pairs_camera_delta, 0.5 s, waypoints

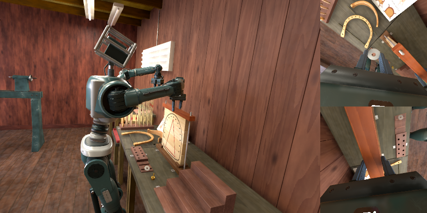R 121 24 1279, -8 98 20, -93 -1 -36, 42. L -32 -124 1519, -9 98 19, 75 19 -63, 32. Base. Camera 653, 8 -98 -19

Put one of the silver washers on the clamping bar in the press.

R: position x=+0 y=+0 z=+0 rotation rx=-0.5 ry=-0.1 rz=+0.1 grip=+12 | L: position x=+14 y=+14 z=-25 grip=-32
